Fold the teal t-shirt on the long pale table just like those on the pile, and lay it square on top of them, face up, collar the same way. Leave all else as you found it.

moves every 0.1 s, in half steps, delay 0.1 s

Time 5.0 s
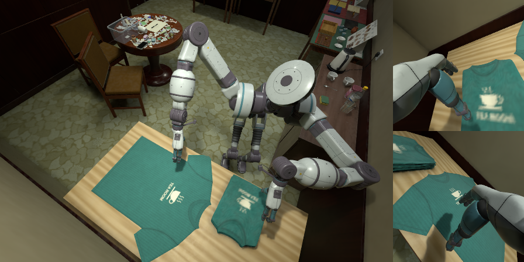C556 R484766385500600500488500401119t521486652i530630654m506630655e502631489 L600749302500600500513500599119t522514652i530370654m506370654e718716331

hold
R500496500 L500496500e497510499
R500486500e504482495 L500484500e492526498
R500470500e507464493 L500470500e486530500
R500456500e509452492 L500456500e482522502
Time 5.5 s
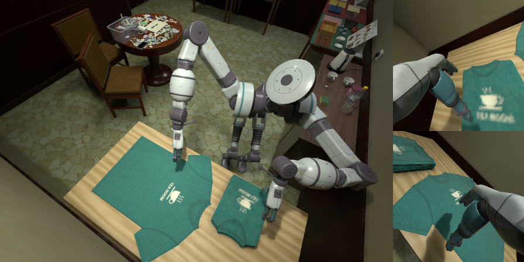C556 R484765385500600500488500401119t521486652i530630654m506630655e502630489 L600747302500600500513500599119t522514652i530370654m506370654e718718331

R500446500498500501500e509446496 L500446500e481510504
R500440500e513444498 L499440503499500498500e479500505
R500446500e509448499 L499446503e482492505
R498452501e505452497 L500452500e487486506
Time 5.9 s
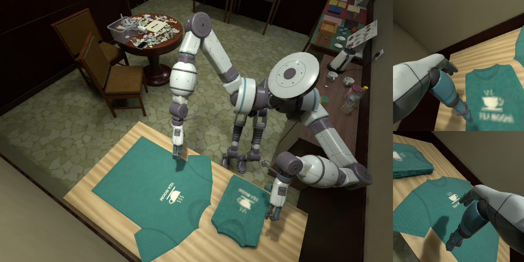C556 R484753385500600499488499401119t521486652i530630654m506630655e505619488 L600736302500600500513500599119t522514652i530370654m506370654e714720331

R498456501e501454497 L499456498e488484508
R499454498e502452496 L500454500e488480508
R502454499e502452496 L500454500498500501500e490480510
R500454500e502452496 L500454500e490480510
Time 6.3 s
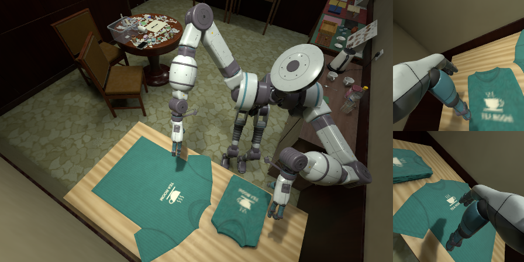C556 R484744385500600499488499401119t521486652i530630654m506630655e506610488 L600726302500600500513500599119t522514652i530370654m506370654e711717332

R500456500e501452497 L500456500e490478510
R500456500e499452496 L500456500e488478511
R500460500e497452495 L500460500e487480513
R500456500e498450494 L498458501e483484514
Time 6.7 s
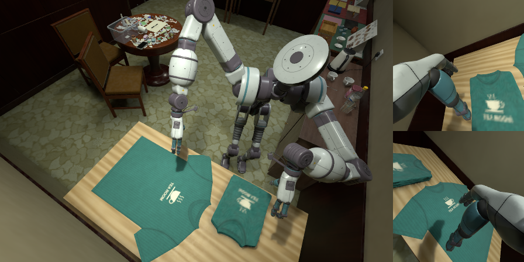C556 R484735385500600499488499401119t521486652i530630654m506630655e506600487 L600717302499600499513501599119t522514652i530370654m506370654e709713334

R500462500e493452490 L500466500e482490517
R500472500e485458486 L500478500502500499500e484496523
R500490500502500499500e484474484 L502496499e484514518
R498502501 L499506498502500499500e486522512
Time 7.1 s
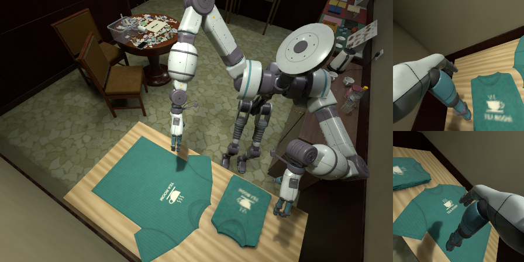C556 R484728385500600499488499401119t521486652i530630654m506630655e505591485 L600711302499600500513500599119t522514652i530370654m506370654e706710338

hold
hold
hold
hold
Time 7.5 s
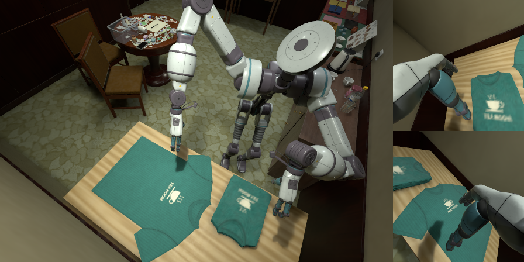C556 R484729385500600500488500401119t521486652i530630654m506630655e503590484 L600712302500600500513500599119t522514652i530370654m506370654e704713339

hold
B500498499
B500495497
B500491495
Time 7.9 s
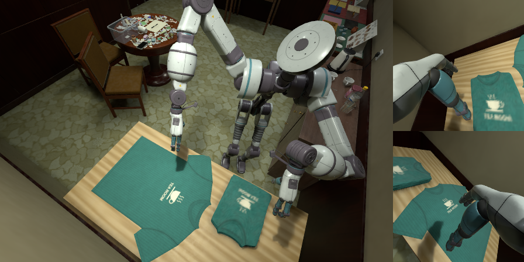C556 R484729385500600500488500401119t521486652i530630654m506630655e503590484 L600712302500600500513500599119t522514652i530370654m506370654e704713339

B500488493
B500484491
B499480490
B499477488
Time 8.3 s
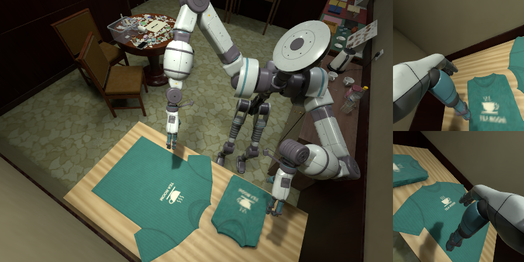C556 R477729389500600500486500401119t521486652i530630654m506630655e499590487 L591712303500600500515500599119t522514652i530370654m506370654e697713338

B499474486
B499472484
B499469483
B499467482
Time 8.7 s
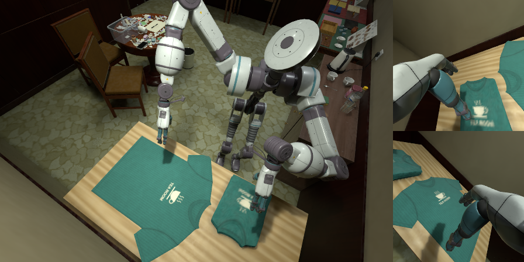C556 R463729397500600500482500402119t521486652i530630654m506630655e490590494 L574712307500600500519500598119t522514652i530370654m506370654e682713338

R500500500 B499464480
B499462479
B499461479
B499460478
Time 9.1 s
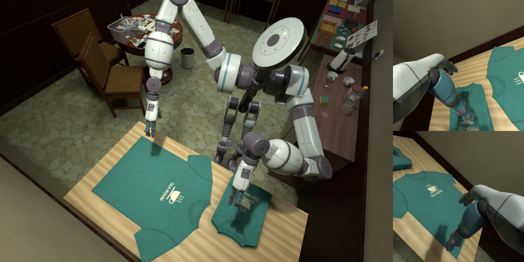C556 R445729409500600500477500403119t521486652i530630654m506630655e477590504 L550712313500600500525500597119t522514652i530370654m506370654e661713338

B498459477
B498457477
B498457477
B499457477
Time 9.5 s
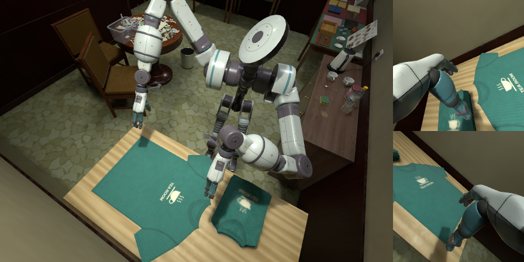C556 R425729424500600500471500404119t521486652i530630654m506630655e463590516 L524712321500600500531500595119t522514652i530370654m506370654e636713339

B499458476
B499458477
B498459477
B498460478
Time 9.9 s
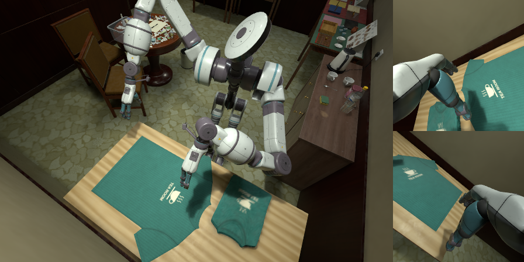C556 R405729440500600500464500407119t521486652i530630654m506630655e449590530 L497712331500600500537500593119t522514652i530370654m506370654e611713342

B499461479
B499463480
B499465481
B499467482
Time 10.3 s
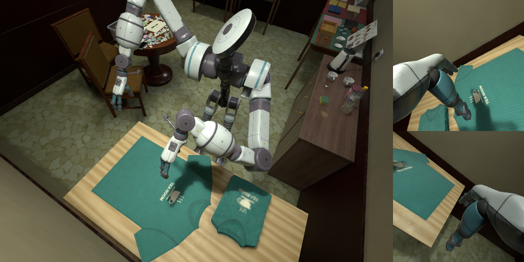C556 R388729456500600500459500409119t521486652i530630654m506630655e438590544 L474712343500600500542500591119t522514652i530370654m506370654e588713346

B499470483
B499473485
B499476487
B500479489
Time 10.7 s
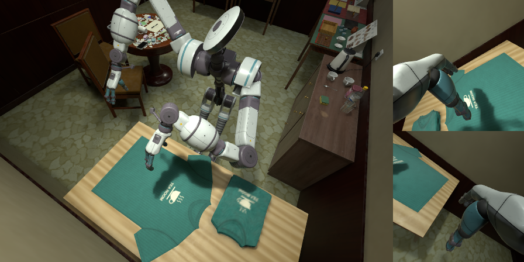C556 R376729469501600500455500411119t521486652i530630654m506630655e429590555 L457712352500600500546500589119t522514652i530370654m506370654e569713350

B500482490
B500485492
B500489494
B500493496
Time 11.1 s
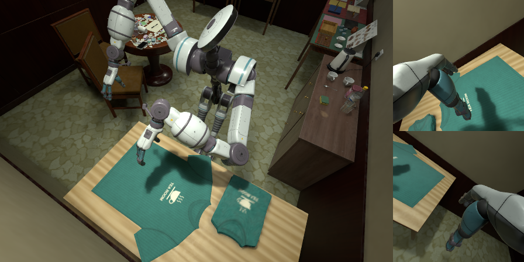C556 R369729477501600500453500412119t521486652i530630654m506630655e424590562 L447712357500600500549500587119t522514652i530370654m506370654e558713353

B500496497
hold
hold
hold
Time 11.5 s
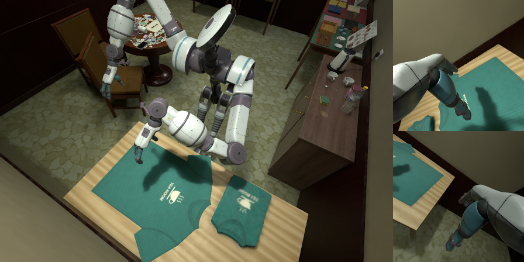C556 R368729479500600500452500412119t521486652i530630654m506630655e423590564 L445712359500600500549500587119t522514652i530370654m506370654e555713354

hold
hold
hold
hold
R496500498498500501500
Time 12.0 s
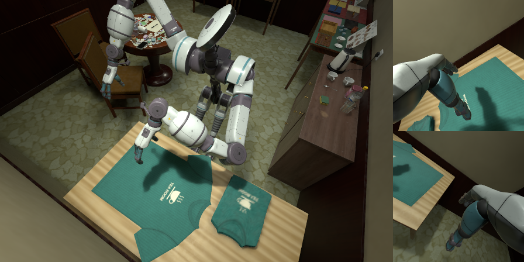C556 R368729479500600500452500412119t521486652i530630654m506630655e423590564 L445712359500600500549500587119t522514652i530370654m506370654e555713354

R491502497
R486502497497502502500
R482502495495502503500
R480504492493504505500
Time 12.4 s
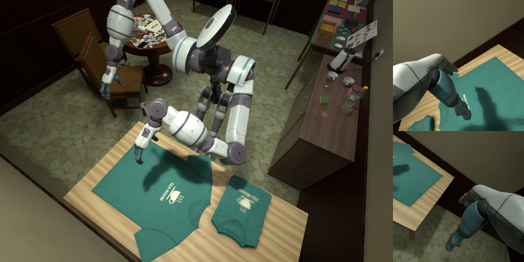C556 R367729478500600499452499412119t521486652i530630654m506630655e422591565 L445712358500600500549500587119t522514652i530370654m506370654e555713354

R476504492493504505500
R473506492493504505500
R469506490492504506500
R465508488490504507500
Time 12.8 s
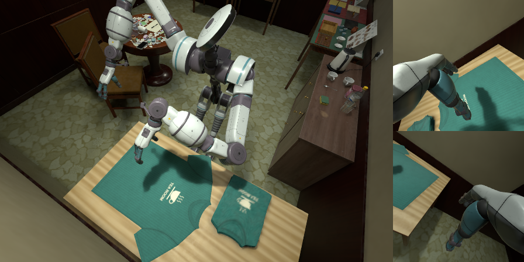C556 R362730477497600494450494414119t521486652i530630654m506630655e418596569 L445712359500600500549500587119t522514652i530370654m506370654e555713354

R459508487490506507500
R459512487489506505500
R455512484490508507500e467560537
R457516483490508507500e465566538
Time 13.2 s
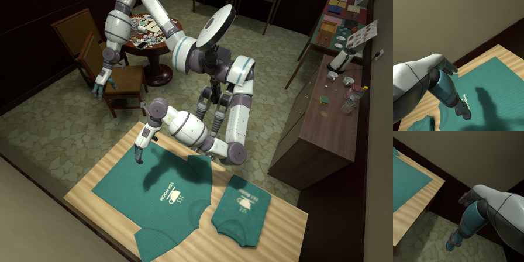C556 R354732474493599488447486417119t521486652i530630654m506630655e413604575 L445712359500600500549500587119t522514652i530370654m506370654e555713354

R454518483490508507500e463570535
R455522480490508507500e462574533
R454522475490510507500e461580529
R453526474492510506500e461584524
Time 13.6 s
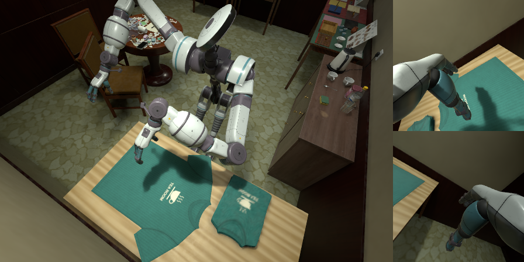C556 R345735470488598482443478421119t521486652i530630654m506630655e406617581 L445712359500600500549500587119t522514652i530370654m506370654e555713354

R454528471492510506500
R456532467492510506500e458592517
R459536465493510505500e457596512
R463538460494510502500e457600505
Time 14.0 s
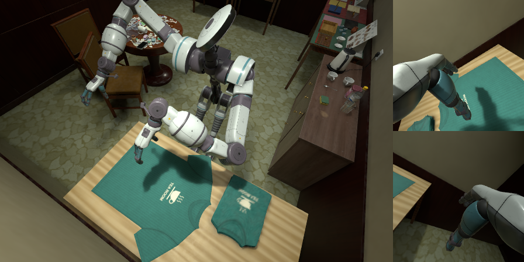C556 R335740464484596477439472426119t521486652i530630654m506630655e398634585 L445712359500600500549500587119t522514652i530370654m506370654e555713354

R465538456494508502500e460600498
R471540450496508501500e459600489
R474542445498508501500e460602484
R478542440500508500500e460600474
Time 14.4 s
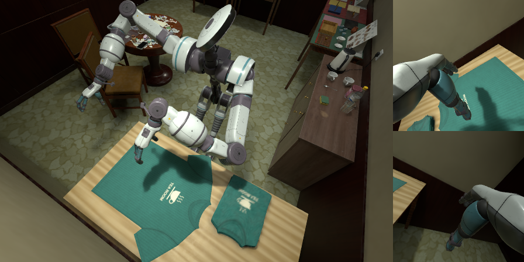C556 R328748455482595475434469431119t521486652i530630654m506630655e389653584 L445712359500600500549500587119t522514652i530370654m506370654e555713354

R485546435499506498500e462598465
R489542430501504497500e464592457
R497540425501504497500e465590452
R504540420503502498500
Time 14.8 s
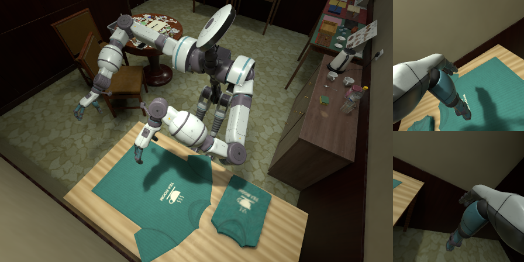C556 R325757443483595475431470434119t521486652i530630654m506630655e382672578 L445711359500600500549500587119t522514652i530370654m506370654e555713354

R509538417503500498500
R512532414504500495500
R520532412505498494500
R525528408507496495500e478564425
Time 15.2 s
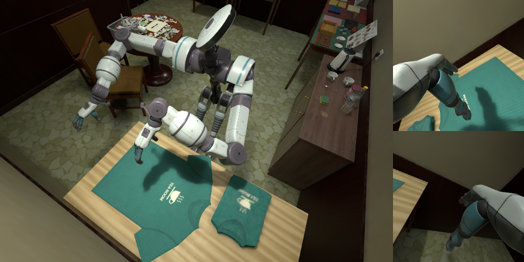C556 R326765427486596478430474434119t521486652i530630654m506630655e376689566 L445712358500600500549500587119t522514652i530370654m506370654e555713354

R532524408507494495500e480556417
R535518409507494495500e484550419
R540516410507494495500e487550417
R542510409507492495500e490544417
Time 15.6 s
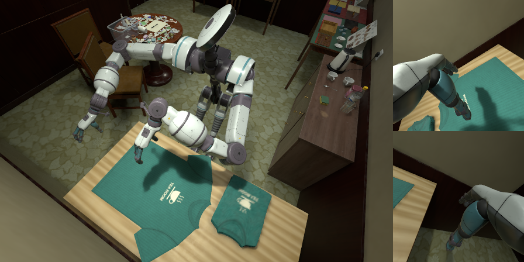C556 R332770409491598482431481430119t521486652i530630654m506630655e372701550 L445712359500600500549500587119t522514652i530370654m506370654e555713354

R544506412508492497500e491538416
R549504416509490496500e495534419
R549500419508490497500e498528419
R549494423507490495500e500522422
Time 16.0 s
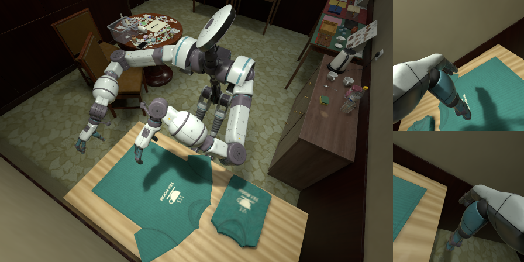C556 R342772391495599487435487425119t521486652i530630654m506630655e370709533 L445712359500600500549500587119t522514652i530370654m506370654e555713354

R550496427508490497500e501518427
R550492432506490498500
R548492436506490498500
R545490442506490498500
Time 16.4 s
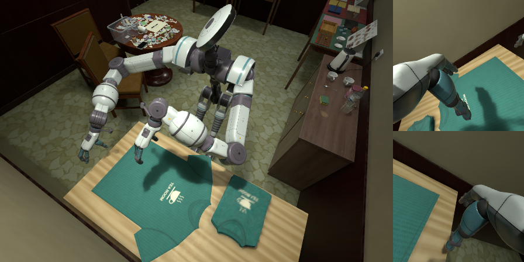C556 R352771377498600492440492420119t521486652i530630654m506630655e370713518 L445712359500600500549500587119t522514652i530370654m506370654e555713354

R544490448506490498500
R541488453506490498500
R538490460504492499500
R533488463504492499500
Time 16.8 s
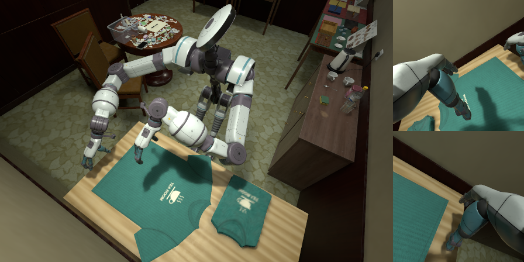C556 R360769367499600496445496417119t521486652i530630654m506630655e371715506 L445712358500600500549500587119t522514652i530370654m506370654e555713354

R529492471504494499500e504494466
R524492474503494501500
R518492480503496501500
R514496488
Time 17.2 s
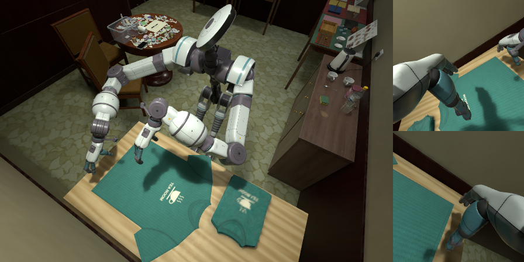C556 R366767360500600499450499414119t521486652i530630654m506630655e372715499 L445712358500600500549500587119t522514652i530370654m506370654e555713354

R507498493
hold
hold
R500498500500498500500
